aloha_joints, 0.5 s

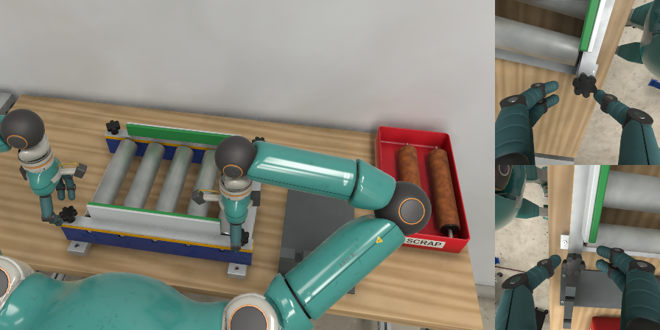R joints 142 81 -63 135 131 -98 82, 309 -162 120, 1 1 -100, 99 16 1, 52, tips 0 -34 145, 12 36 146, -12 36 146. L joints 143 94 -66 136 -48 101 -91, 311 222 120, 0 0 -100, -98 -18 1, 52, tips 0 33 145, 12 -36 146, -12 -36 147. Torso joints 309. Base. Camera -211 -262 920, 66 10 -74, 15 -99 1
[2.487, 1.646, -1.149, 2.370, -0.837, 1.767, -1.583, 0.41, 0.000, 0.033, 0.145, 0.012, -0.036, 0.146, -0.012, -0.036, 0.147, 2.484, 1.417, -1.095, 2.356, 2.290, -1.710, 1.433, 0.42, 0.000, -0.034, 0.145, 0.012, 0.036, 0.146, -0.012, 0.036, 0.146, 0.309, 0.000, 0.000, 0.000]

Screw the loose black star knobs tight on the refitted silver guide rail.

[2.606, 1.605, -1.258, 2.389, -0.816, 1.721, -0.828, 0.44, 0.000, 0.036, 0.145, 0.012, -0.036, 0.146, -0.012, -0.036, 0.147, 2.445, 1.448, -1.038, 2.373, 2.305, -1.736, 1.035, 0.45, 0.000, -0.037, 0.145, 0.012, 0.036, 0.146, -0.012, 0.035, 0.146, 0.307, 0.000, 0.000, 0.000]
